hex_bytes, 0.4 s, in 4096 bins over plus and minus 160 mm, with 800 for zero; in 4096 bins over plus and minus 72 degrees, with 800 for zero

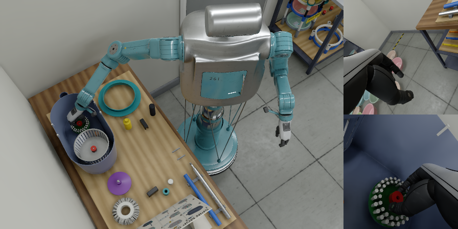R -533 1704 834, 5 100 2, -92 5 -40, 14, tips 16 26 125, 15 67 126, 6 44 74. L 502 1587 677, 0 100 0, -17 0 99, 22, tips 15 -21 124, 15 -72 125, 6 -43 74. Base. Camera 1775, -1 89 46, 100 2 0

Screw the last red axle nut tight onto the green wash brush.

7FA7FC7FD7FF80A8C1FFF80F88B7DC8137907DE8017FF7C2800800800800800800C56800800800800800800800800800800800800
